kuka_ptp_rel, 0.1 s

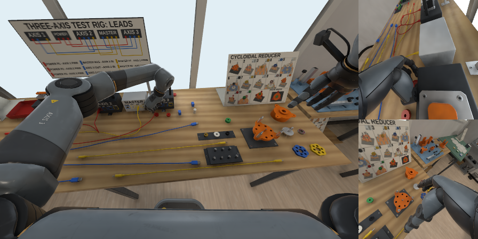R joints 65 124 -54 117 -84 84 -97, 420 -401 285, -1 25 -97, 41 -88 -23, 96, tips 17 -13 122, 29 106 123, 6 107 125, -18 107 121. L joints 80 34 -86 55 -102 96 -17, 631 151 35, 26 -8 -96, 51 -83 21, 7, tips 15 -31 107, 25 -63 109, 6 -45 70, -13 -41 62. Torso joints 650. Base. Camera 126 0 559, 62 1 -78, 1 -100 0

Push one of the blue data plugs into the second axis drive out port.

R: PTP_REL {A1 0.02, A2 0.10, A3 -0.02, A4 0.05, A5 0.04, A6 -0.04, A7 -0.03}
L: PTP_REL {A1 0.77, A2 2.40, A3 0.10, A4 4.51, A5 0.26, A6 1.06, A7 1.05}
L: GRIP(6.6)
L: SET_thumb({thumb_x 1.3, thumb_y 0.2, thumb_z 0.4})
L: SET_index({index_x -0.5, index_y 1.0, index_z -0.3})
